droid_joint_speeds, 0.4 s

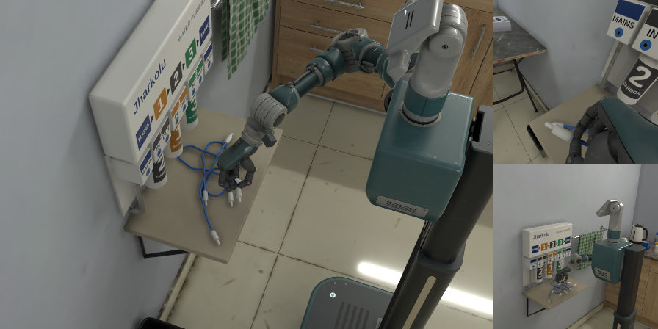R joints 46 45 -70 118 53 -52 46, 423 20 130, -26 33 -91, 86 51 -6, 0, tips 18 39 106, 19 53 108, 7 45 63, -10 43 56, -22 42 51. Torso joints 757. Camera 99 870 1436, 20 -57 -80, -94 -34 1

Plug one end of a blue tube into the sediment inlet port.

[-0.16, 0.11, 0.32, 0.31, -0.16, -0.40, 1.30, 1.00, 0.000, -0.001, 0.003, 0.002, 0.001, 0.001, 0.000, 0.000, 0.000, 0.000, 0.000, 0.000, 0.000, 0.000, 0.000, 0.000]
